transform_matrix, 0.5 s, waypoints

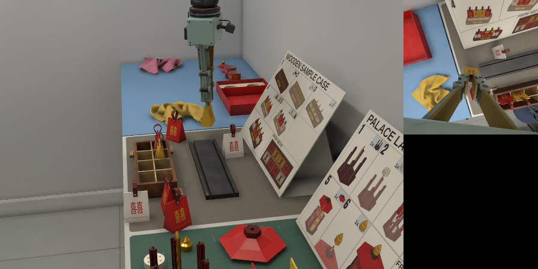R 865 669 146, 0 1 -100, -38 -92 -1, 10. Camera 644 -804 651, 12 91 -40, 99 -15 -3
matrix: 0.924 -0.383 0.004 0.865 -0.383 -0.924 0.006 0.669 0.002 -0.007 -1.000 0.146; gripper: 0.010

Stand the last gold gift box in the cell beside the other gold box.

matrix: 0.982 -0.187 -0.003 0.771 -0.187 -0.982 -0.002 0.528 -0.003 0.003 -1.000 0.235; gripper: 0.009
